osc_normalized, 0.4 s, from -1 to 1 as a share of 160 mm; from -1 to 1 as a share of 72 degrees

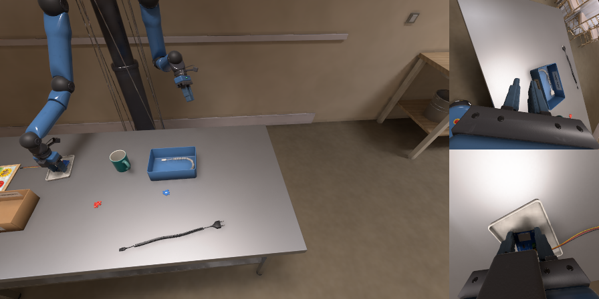R 487 -484 23, -5 2 -100, -48 -88 1, 43. L 492 259 250, 64 7 -76, 58 -70 42, 20. Base. Camera 1475 -22 941, -60 31 -74, 44 90 2

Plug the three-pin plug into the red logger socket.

[0.002, -0.003, -0.032, 0.000, 0.000, 0.000, 0.30, 0.000, 0.000, 0.000, 0.000, 0.000, 0.000, 0.57, 0.000, 0.000, 0.000]
